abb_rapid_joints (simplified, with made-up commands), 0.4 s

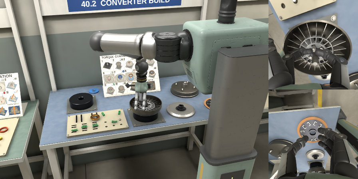R joints 99 70 -121 119 -64 -1 -44, 400 -329 123, -3 14 -99, -100 -1 3, 27, tips 0 -23 145, 23 22 146, 0 21 146, -23 22 146. L joints 87 51 -115 117 -70 -11 -46, 399 266 82, -7 4 -100, 94 -33 -8, 5, tips 0 14 130, 23 -103 129, 0 -9 131, -23 -104 128. Torso joints 849. Base. Camera -803 555 827, 87 -18 -47, -21 -98 -2
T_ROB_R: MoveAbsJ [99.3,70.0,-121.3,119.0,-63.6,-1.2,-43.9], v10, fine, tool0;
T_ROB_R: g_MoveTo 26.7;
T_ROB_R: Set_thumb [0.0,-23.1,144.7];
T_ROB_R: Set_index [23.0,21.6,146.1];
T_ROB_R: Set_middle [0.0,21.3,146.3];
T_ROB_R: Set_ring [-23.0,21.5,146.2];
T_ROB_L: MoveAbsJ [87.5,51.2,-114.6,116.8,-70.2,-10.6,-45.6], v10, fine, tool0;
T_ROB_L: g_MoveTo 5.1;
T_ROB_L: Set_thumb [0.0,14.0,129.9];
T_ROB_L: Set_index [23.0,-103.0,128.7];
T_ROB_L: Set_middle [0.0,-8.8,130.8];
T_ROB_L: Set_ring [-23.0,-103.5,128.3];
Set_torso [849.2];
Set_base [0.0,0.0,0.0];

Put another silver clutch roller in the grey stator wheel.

T_ROB_R: g_MoveTo 27.0;
T_ROB_R: Set_thumb [0.0,-23.2,144.8];
T_ROB_R: Set_index [23.0,21.7,146.0];
T_ROB_R: Set_middle [0.0,20.8,145.6];
T_ROB_R: Set_ring [-23.0,21.6,146.1];
T_ROB_L: MoveAbsJ [86.1,50.7,-114.9,115.8,-69.0,-11.7,-46.2], v30, fine, tool0;
T_ROB_L: g_MoveTo 0.0;
T_ROB_L: Set_thumb [0.0,-2.0,118.7];
T_ROB_L: Set_index [23.0,-103.3,128.4];
T_ROB_L: Set_middle [0.0,14.2,113.8];
T_ROB_L: Set_ring [-23.0,-102.7,129.1];
Set_base [0.0,-0.1,0.0];
